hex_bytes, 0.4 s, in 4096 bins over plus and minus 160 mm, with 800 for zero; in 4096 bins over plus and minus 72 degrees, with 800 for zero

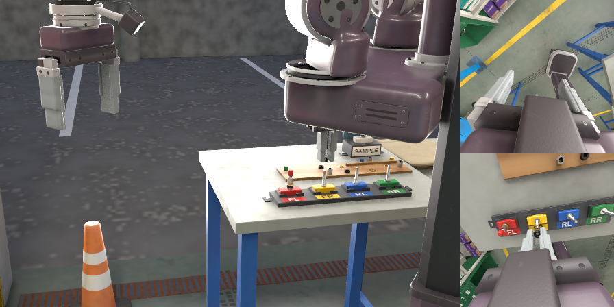R 246 453 1296, 0 100 1, 97 -1 25, 14. L -208 205 767, 0 100 0, 53 0 85, 94. Base. Camera 562, 0 33 94, 100 -1 0

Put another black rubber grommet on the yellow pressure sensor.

7EB80187B800800800DE17FD7FF800800800800000800800800
